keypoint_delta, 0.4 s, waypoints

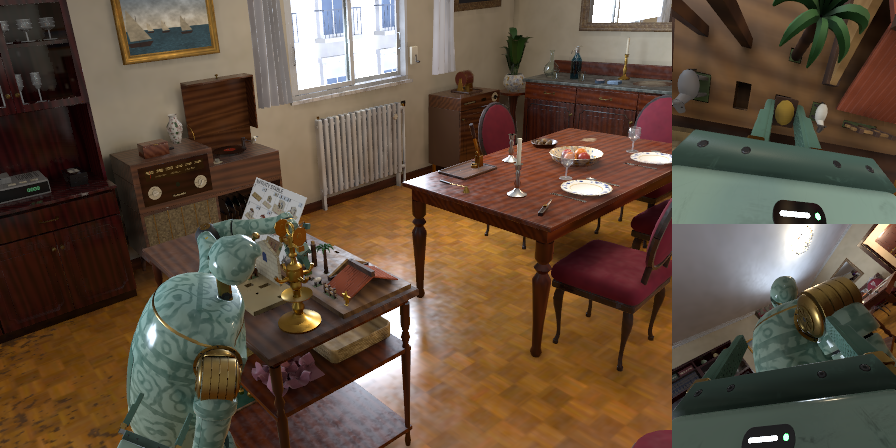R -453 863 1045, 33 -51 79, 86 51 -3, 110. L -180 974 1962, 27 94 21, 61 0 -80, 27. Base. Camera 1814, -3 38 92, 100 7 0

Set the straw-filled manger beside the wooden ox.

R500500500 L476413485473508488484508473 B500500500
